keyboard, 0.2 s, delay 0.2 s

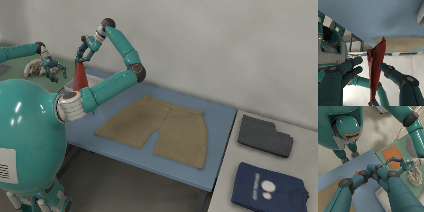R -328 888 1535, -60 78 -15, -56 -29 77, 0, tips 0 -5 146, 12 0 146, -12 5 149. L -471 1084 1649, 63 42 -65, 71 1 70, 37, tips 0 28 145, 12 -27 146, -12 -27 146. Base. Camera 2093, 5 60 80, 100 -9 0

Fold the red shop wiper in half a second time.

L> d13 s14 x8 thumb 0 -2 0 index 0 1 0 middle 0 1 0
